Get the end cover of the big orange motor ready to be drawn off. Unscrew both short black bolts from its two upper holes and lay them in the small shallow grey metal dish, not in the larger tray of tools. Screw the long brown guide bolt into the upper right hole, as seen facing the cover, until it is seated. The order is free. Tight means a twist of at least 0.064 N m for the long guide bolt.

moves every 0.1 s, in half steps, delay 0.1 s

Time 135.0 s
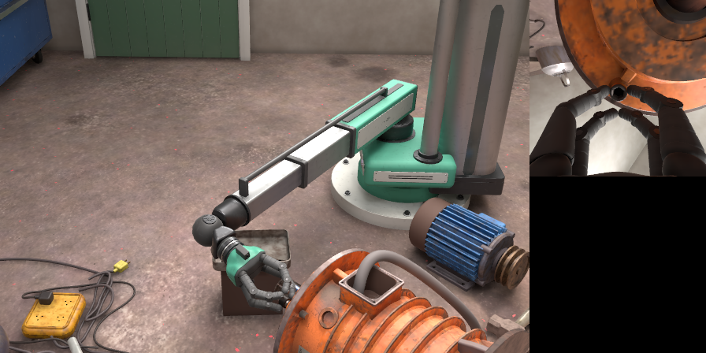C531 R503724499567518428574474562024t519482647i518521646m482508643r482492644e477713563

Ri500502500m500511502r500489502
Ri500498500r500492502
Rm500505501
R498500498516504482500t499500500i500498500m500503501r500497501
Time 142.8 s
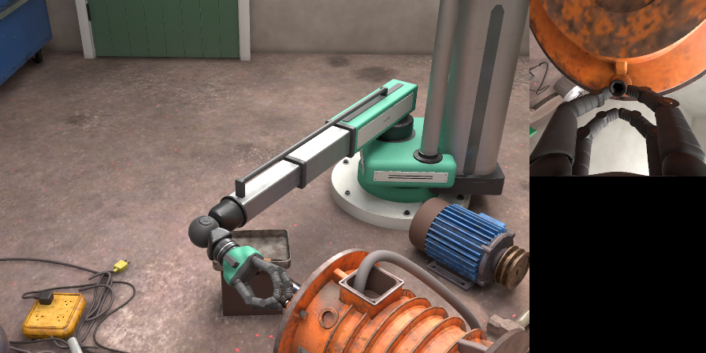C531 R501723497567518428565439545014t518487644i518517646m482506643r482496643e476713562

R509508509471490531500t500499500i500499500m500499500r500501500
Rt501498500i500501500m500501500r500499500
Rt501497500i500502500m500502500r500498500
Rt501498499i500501499m500503499r500497499
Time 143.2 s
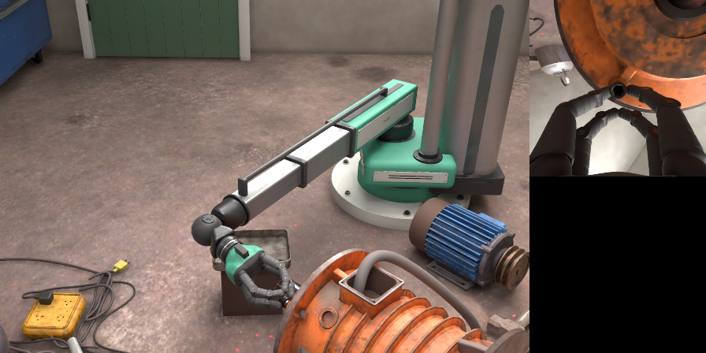C531 R503723499567517428574474562020t517484645i518520647m482507644r482494644e477713563

Rt500496500i500503499m500509501r500490501
R500500500500500500500t500494501i500503500m500511502r500488502
Rt500494502i500502500m500510503r500488503
R496502498518506484500t500498501i500499500m500507502r500492502
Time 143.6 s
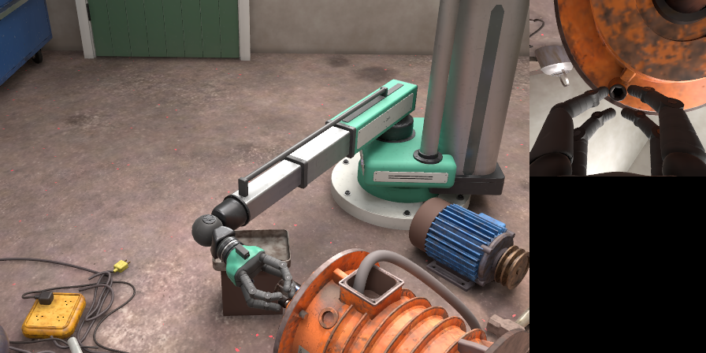C531 R503724499567518428573474563027t518479645i518522646m482514644r482487645e477713563

R491504493549514452500i500499500m500504501r500495501
R489508491569518432500
R489510491576520427500
R491512495578522427500m500501500
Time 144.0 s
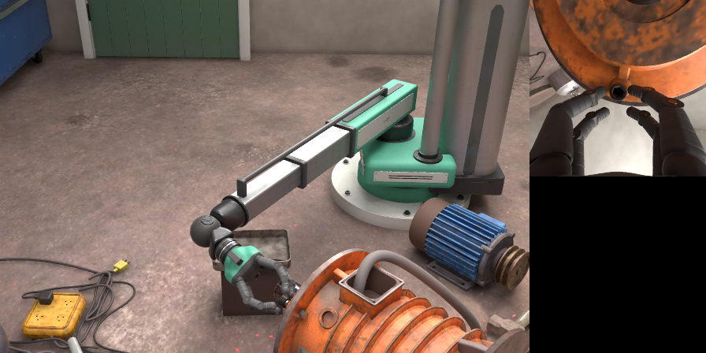C531 R502725498567519428564436542029t518477646i518522646m482521646r482479646e476713562

R494516499580524427500
R496516500580526427500
R496516502579528429500
R501516506579530429500
